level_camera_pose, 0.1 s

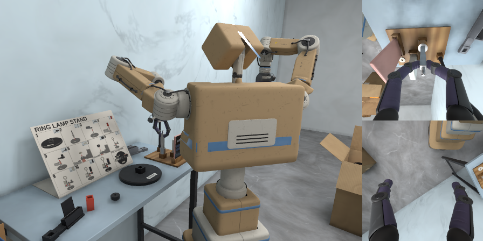R 453 227 1395, 0 100 0, -96 0 -27, 126, tips 0 -74 146, 0 74 147. L -86 414 1289, 13 97 20, -85 0 53, 7, tips 0 13 144, 0 -10 144. Base. Camera 555, 1 25 97, 100 -3 0
R613557599500600500404500473126t500500500i500500500 L478604572513597520415500553007t500500500i500500500 B500500500

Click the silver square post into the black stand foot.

L478604572513597520415500553000t500469479i500543467
